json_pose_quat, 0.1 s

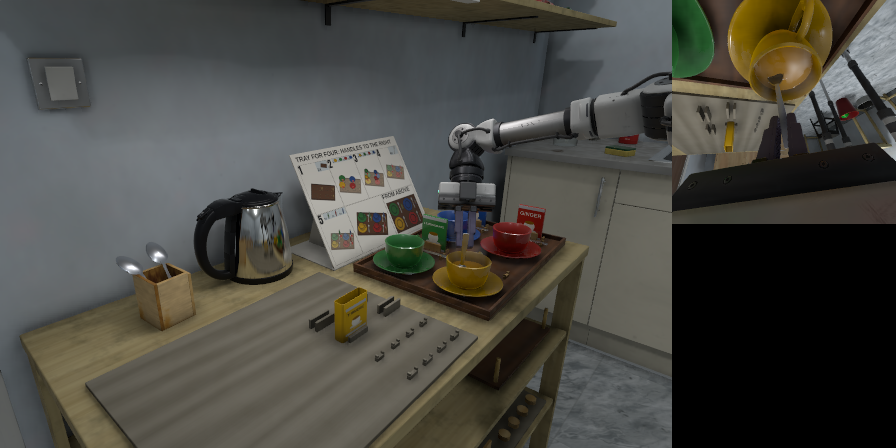R 707 -94 128, -44 37 -82, -64 -77 0, 10. Base. Camera 114 521 461, 83 -45 -34, -48 -88 -1
{"arm": {"position": [0.707, -0.094, 0.128], "rotation": [0.102, -0.896, 0.326, 0.284], "gripper": 0.010}, "base": [0.000, 0.000, 0.000]}

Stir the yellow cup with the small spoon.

{"arm": {"position": [0.689, -0.110, 0.128], "rotation": [0.103, -0.895, 0.327, 0.284], "gripper": 0.000}}
